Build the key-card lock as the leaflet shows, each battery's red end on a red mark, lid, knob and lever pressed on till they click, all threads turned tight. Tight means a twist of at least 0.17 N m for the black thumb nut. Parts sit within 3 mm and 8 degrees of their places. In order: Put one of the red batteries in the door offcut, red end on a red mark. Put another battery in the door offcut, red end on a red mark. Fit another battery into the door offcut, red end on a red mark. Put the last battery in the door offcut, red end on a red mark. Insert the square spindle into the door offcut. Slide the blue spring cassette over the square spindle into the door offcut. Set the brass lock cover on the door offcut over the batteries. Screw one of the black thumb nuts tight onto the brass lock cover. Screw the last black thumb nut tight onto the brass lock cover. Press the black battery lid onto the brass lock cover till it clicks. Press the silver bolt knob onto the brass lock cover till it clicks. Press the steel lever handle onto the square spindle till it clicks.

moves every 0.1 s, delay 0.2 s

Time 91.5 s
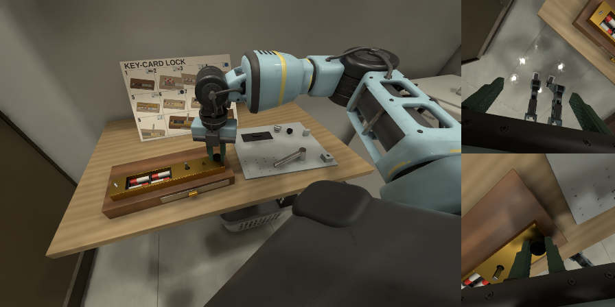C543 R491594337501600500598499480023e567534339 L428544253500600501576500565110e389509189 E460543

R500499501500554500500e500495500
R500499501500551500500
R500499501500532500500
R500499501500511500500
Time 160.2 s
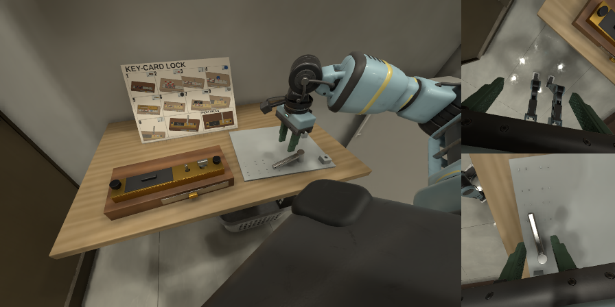C543 R548592351505600501468501595042e613545319 L427547254500600501576500565110e388510189 E460543

R524511506504500488500
R515507504503500491500
R508504502502500494500
hold
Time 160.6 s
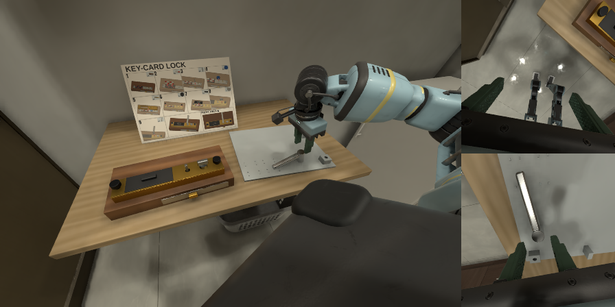C543 R562596354523597507469501595042e618546316 L427547254500600501576500565110e388510189 E460543

hold
hold
R500506501500498500500
R500512502500496500500
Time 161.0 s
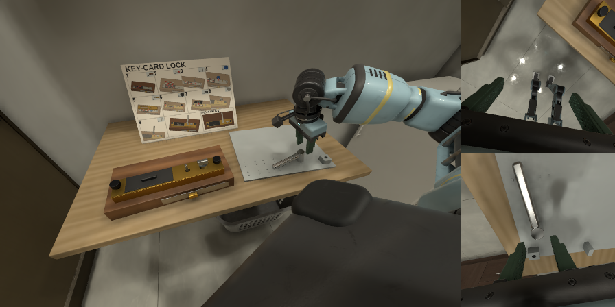C543 R563597354527596508468501595042e617547316 L427547254500600501576500565110e388509189 E460543

R500519501500496500500
R500523500
R500519500
R500512501
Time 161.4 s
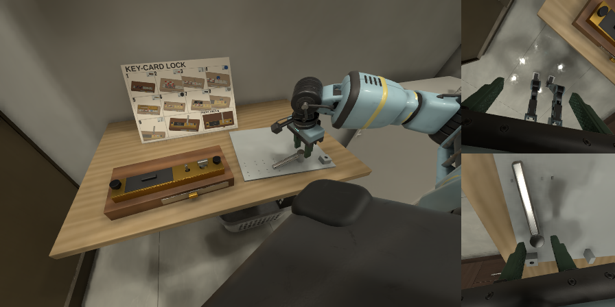C543 R563603355527596509464501593042e617547316 L427547254500600501576500565110e388509189 E460543

hold
hold
R500500500
R500500500500500500460
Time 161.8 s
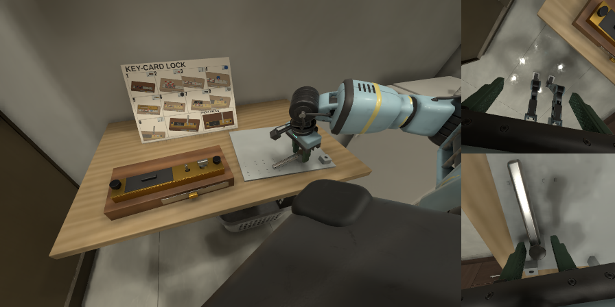C543 R563608355526596509464501593042e617547316 L427547254500600501576500565110e388509189 E460543

R501500500500500500460
R500500500500500500460
hold
R500500500
hold
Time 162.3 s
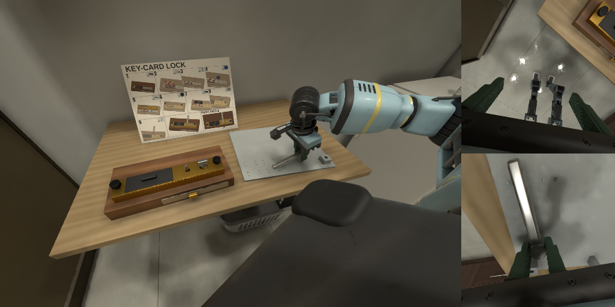C543 R563608355526596509464501593023e617547316 L427547254500600501576500565110e388509189 E460543

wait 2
R499493499
R496485499500502501500
R483477496500508505500
R469471492500514509500
R460468489500517511500
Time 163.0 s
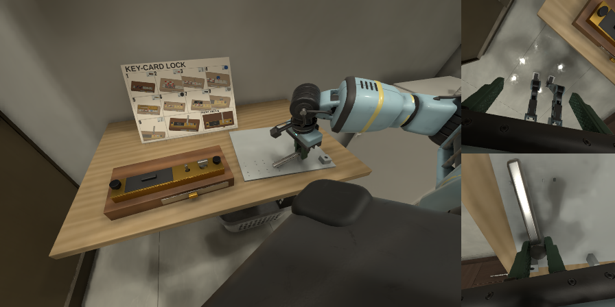C543 R563605355526596509465500594023e617547316 L427547254500600501576500565110e388510189 E460543

R457468488499519512500
R454471488499521512500
R451474488499523510500
R449479487498524508500e469487520
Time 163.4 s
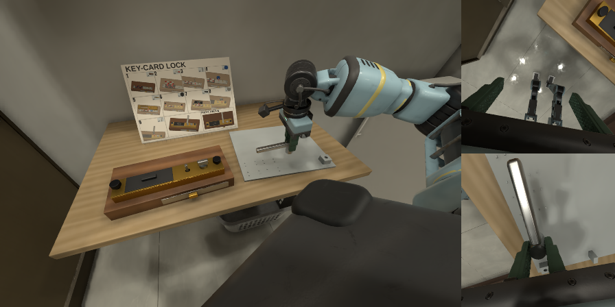C543 R547591350513599504489497599023e611545321 L427547254500600501576500565110e388509189 E460543

R448485486498525506500e467486519
R448490486499526504500
R448495486500526502500
R447497486500526501500
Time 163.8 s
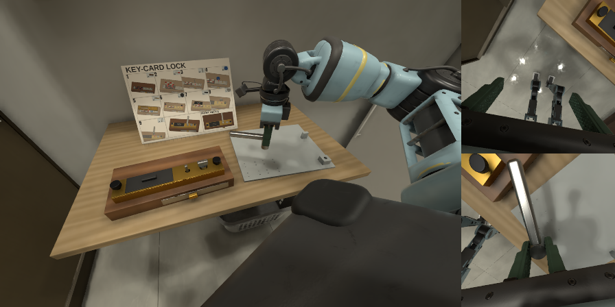C543 R525583345502600500526500597023e598540330 L427547254499600501576500565110e388510189 E459543

R447500486500526501500
R447500487500526501500e449488510
R448500487500526500500
R449500487501526500500
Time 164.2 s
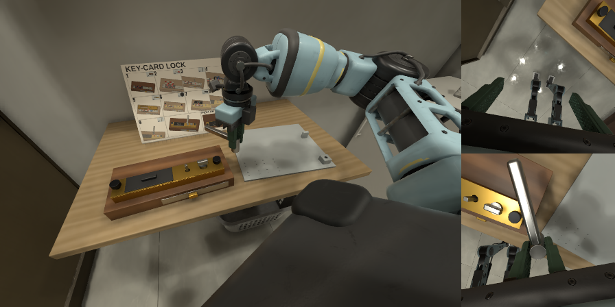C543 R502581339501600500561500579023e577536338 L427547254500600501576500565110e388509189 E460543

R452503487500524501500
R459504489500520501500
R468504491500516501500
R479504494501511501500
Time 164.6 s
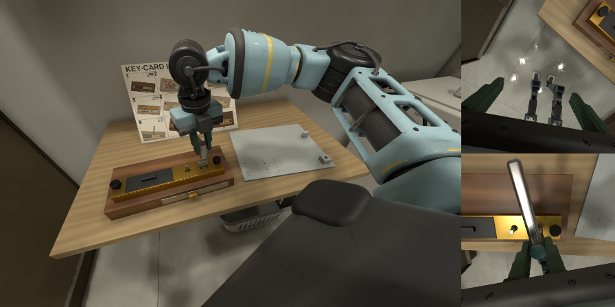C543 R479582333501600500586499550023e555532339 L427547254500600501576500565110e388510189 E460543

R488505497501506500500
R495503499500503500500
hold
hold
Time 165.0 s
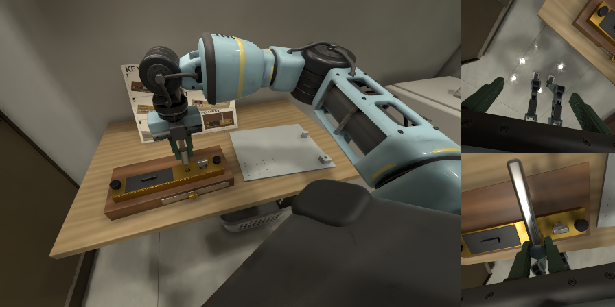C543 R469584331501600501594499534023e545532338 L427547254500600501576500565110e388510189 E460543

hold
hold
R500504500
R500509500
R500513500
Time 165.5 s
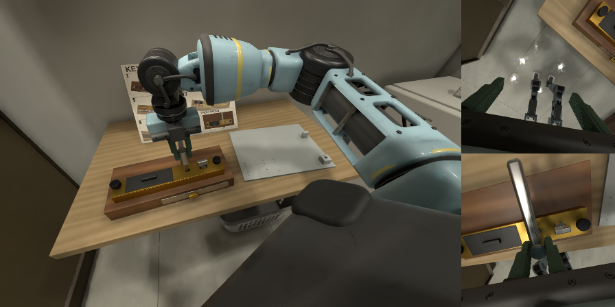C543 R469584330501600500594499533023e545533338 L427547254500600501576500565110e388510189 E460543

R500514500
R500514500
R500512500
R500506500
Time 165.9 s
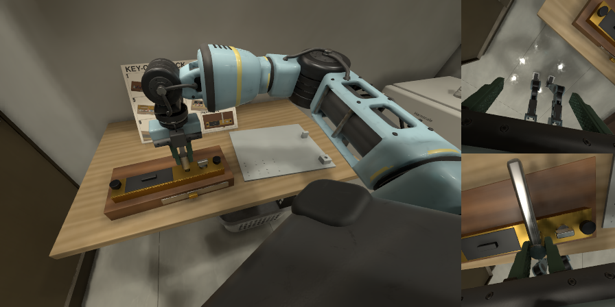C543 R469589330501600500594499533023e545535339 L427547254500600501576500565110e388510189 E460543

hold
hold
R500504500
R500507500e499500500
R500511500e500500500
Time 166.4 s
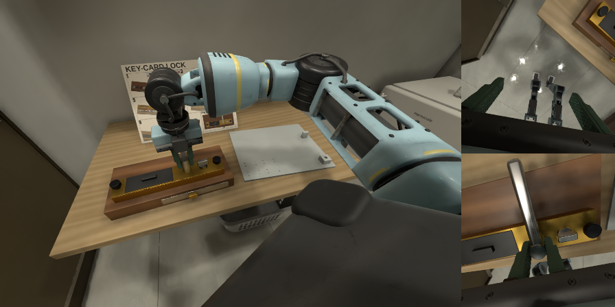C543 R469592330501600500594499533023e545537339 L427547254500600501576500565110e388510189 E460543

R500515500e501506501
R500518500e501508501
R500520501
hold
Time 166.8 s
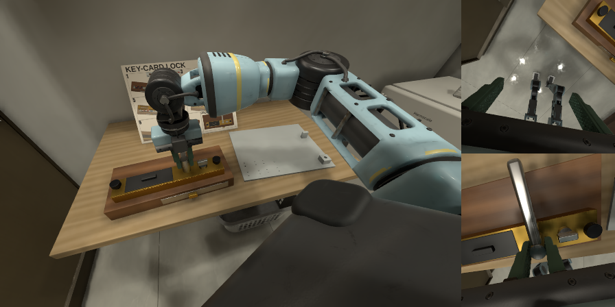C543 R468592331500600501594500533023e544535339 L427546254499600501576500565110e388509190 E460543

hold
hold
hold
R500511500
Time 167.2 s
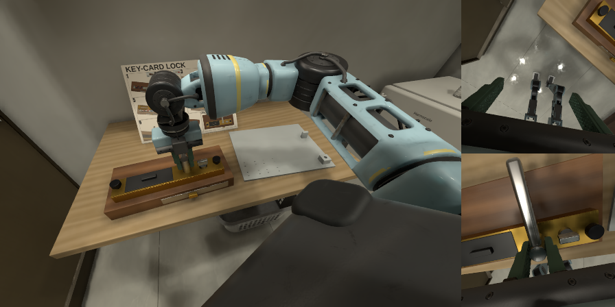C543 R468593331500600501594500533024e544536340 L427547254499600501576500565110e388510190 E460543

R500506500
R500502500
R500498500
R500497500
hold
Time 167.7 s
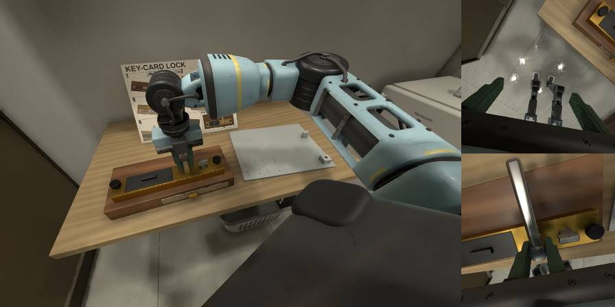C543 R469593330500600501594500533023e545536339 L427547254500600501576500565110e388509189 E460543

hold
R500497500500500500515
hold
hold
hold
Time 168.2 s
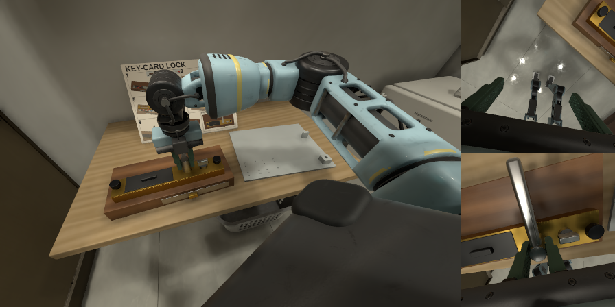C543 R469593330500600501594500533031e545536339 L427547254500600501576500565110e388509189 E460543

R500498500
R500492500
R500481500
R501469499
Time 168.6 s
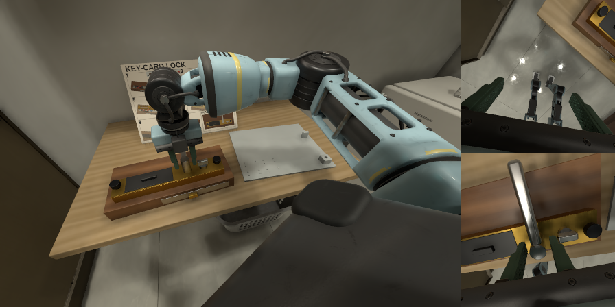C543 R469591330500600501594500533038e545536339 L427547254500600501576500565110e388509189 E460543

R501460497
R501455496
R502459494
R503467493e499481495
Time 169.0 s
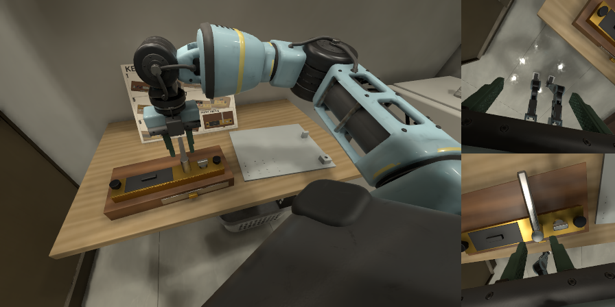C543 R469577330500600501594500533038e545530338 L427547254500600501576500565110e388509189 E460543

R503477493
R503487494499500500500
R502495495
hold
